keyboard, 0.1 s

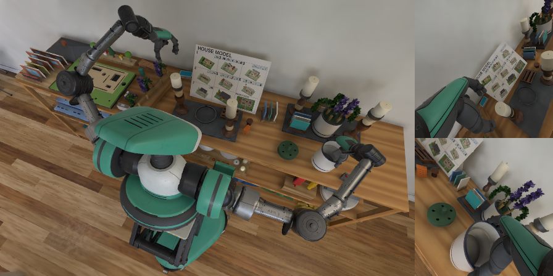R 541 871 411, 0 100 0, 5 0 100, 96, tips 16 -18 119, 21 109 122, 4 106 125, -13 102 122, -28 100 105. L -181 596 737, 0 100 0, -71 0 -71, 64, tips 14 -7 125, 24 -86 126, 7 -86 125, -10 -40 66, -21 -39 60. Base. Camera 1815, -2 87 49, 100 2 0

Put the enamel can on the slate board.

R> a18 r16 s4 e1 x1
